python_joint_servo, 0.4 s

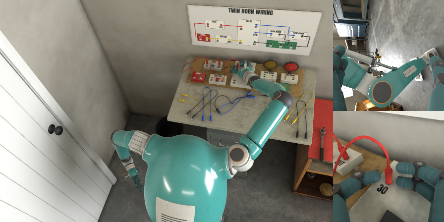R joints 130 59 -124 84 -45 -15 -108, 770 -113 913, 78 52 -34, 56 -83 2, 20, tips 0 -19 130, 12 18 131, -12 18 131. L joints 46 56 -112 53 -20 70 -1, 24 370 455, -68 -63 -38, 24 29 -93, 126, tips 0 75 145, 12 -74 147, -12 -74 147. Torso joints 362. Base. Camera -509 -291 2340, 50 29 -82, 29 -94 -16
right.servo_j([2.270, 1.024, -2.157, 1.465, -0.790, -0.255, -1.879])
right.gripper.move(0.020)
right.move_thumb(0.000, -0.019, 0.130)
right.move_index(0.012, 0.018, 0.131)
right.move_middle(-0.012, 0.018, 0.131)
left.servo_j([0.797, 0.975, -1.958, 0.924, -0.355, 1.213, -0.021])
left.gripper.move(0.126)
left.move_thumb(0.000, 0.075, 0.145)
left.move_index(0.012, -0.074, 0.147)
left.move_middle(-0.012, -0.074, 0.147)
torso.move(0.362)
base.move(0.000, 0.000, 0.000)

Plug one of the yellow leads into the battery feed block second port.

right.servo_j([2.290, 1.037, -2.168, 1.482, -0.780, -0.252, -1.884])
right.gripper.move(0.019)
